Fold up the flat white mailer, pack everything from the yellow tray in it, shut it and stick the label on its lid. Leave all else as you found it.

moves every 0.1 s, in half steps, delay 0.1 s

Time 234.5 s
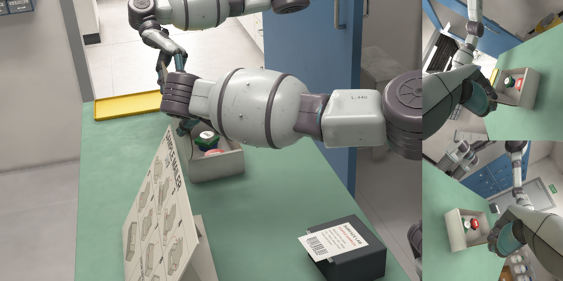C530 R456659607481584448575479438009t519546652i530563654m506587654e550617671 L469658547459584537462522410013t520452652i530433654m506405654e575611451

R515500510499514503500e531504547 L515498498498486504500m500502500
R513498511499514503500 L516498500498486501500m500504499e518490467
R513500511500514504500t506509497 L517500497498486501500t504494499
R513498511500516504500 L514498497498486504500
R515500510499516503500 L517500497498486504500
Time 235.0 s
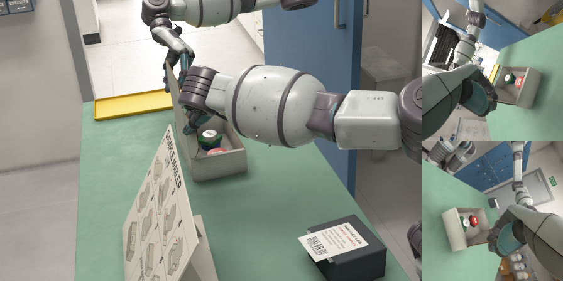C530 R459659609473583451568481429009t519546652i530563654m507588654e558618682 L473658547453583530473519405011t519451652i530433654m506405654e579609444

R515500510501516502500 L517500497499486503500t505494498i500507497
R514498508502516503500 L515500498499484503500
R514498504501524502500t507508498m499493498 L512500505498476501500
R515498494500534500500 L511500512497466499500e502452476
R515500494499538498500 L510500513499464498500e495438480
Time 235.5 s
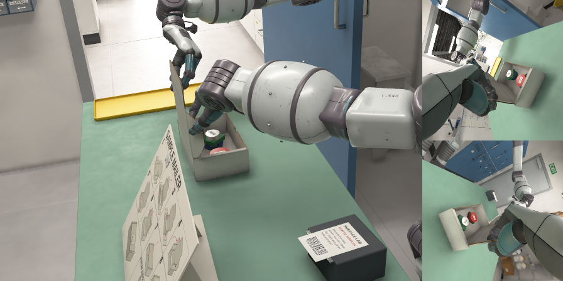C530 R463659609463583459554483417008t520546652i530563654m507586654e567618692 L476658548448583518492517402010t519451651i530434654m506407653e582604437

R514500492497536499500 L511500515500466500500e496450489
R513500490498534501500m499498499 L509502516500466500500t506494499i499506498e500486496
R513500490498534501500 L507502517502468499500e501514502
R512502489497534499500 L506504515502468499500e502536508
R511502487497536499500t507509498 L503504517500466500500e504552516
